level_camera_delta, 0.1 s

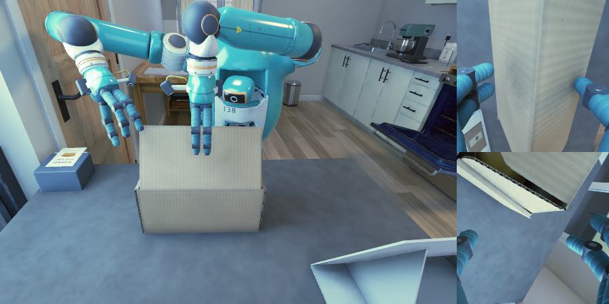R -226 248 492, 41 82 -39, 60 -57 -56, 106, tips 0 -68 146, 12 67 147, -12 44 147. L -51 258 504, -1 100 1, -6 -1 100, 84, tips 0 52 146, 12 -48 146, -12 -49 146. Base. Camera 498, 2 50 86, 100 -4 0

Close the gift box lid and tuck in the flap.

R453510494492515496495t500500500i500500500m500488500 L499525500500500500498t500500501i500504500m500504500 B500500500
